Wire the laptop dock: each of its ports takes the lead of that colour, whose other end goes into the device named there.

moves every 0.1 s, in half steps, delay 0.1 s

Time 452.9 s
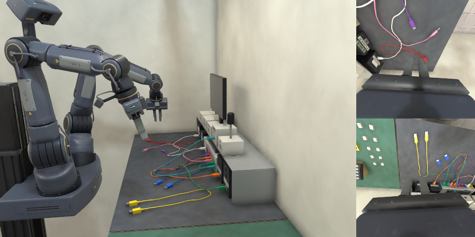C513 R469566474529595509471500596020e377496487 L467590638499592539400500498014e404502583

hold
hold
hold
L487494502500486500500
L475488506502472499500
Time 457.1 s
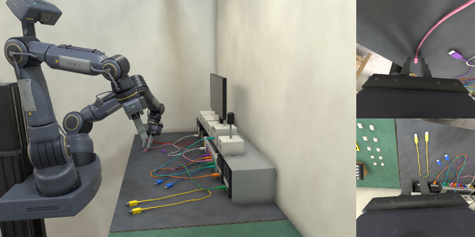C513 R469566474529595509471500596020e377496487 L448629637471586459582500443023e447539596

L497504500
hold
hold
L499500498500500500477
hold
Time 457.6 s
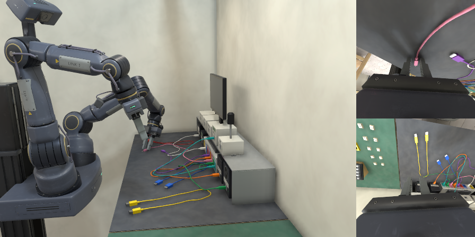C513 R469566474529595509471500596020e377496487 L448631637471586459582500443023e447540596

hold
hold
hold
hold
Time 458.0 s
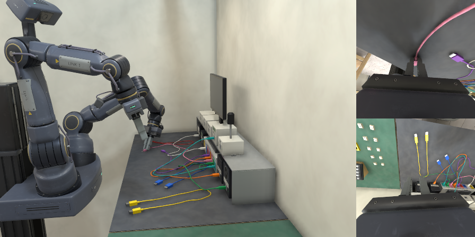C513 R469566474529595509471500596020e377496487 L448631637472586459582500443009e448540596

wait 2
L503480490500502500500
L508460477500506500500
L515450455500524500500
L520454442500542500500
